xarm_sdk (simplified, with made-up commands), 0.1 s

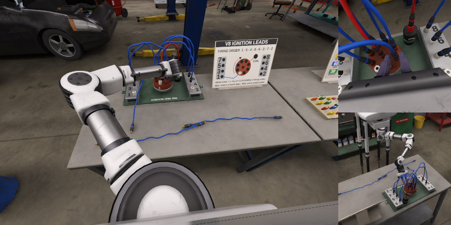R 905 -80 139, 73 0 -69, 1 -100 0, 25. Base. Head -6 52. Camera 245 -8 612, 61 -6 -79, -11 -99 0
arm.set_servo_cartesian([904.7, -79.5, 139.2, 179.9, -46.6, 0.3])
arm.set_gripper_position(196)
base.move(0.0, 0.0, 0.0)
head.move(-6.0, 51.9)

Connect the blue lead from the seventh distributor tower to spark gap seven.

arm.set_servo_cartesian([882.7, -74.1, 152.7, 180.4, -43.1, -0.5])
base.move(-0.2, 0.1, 0.0)
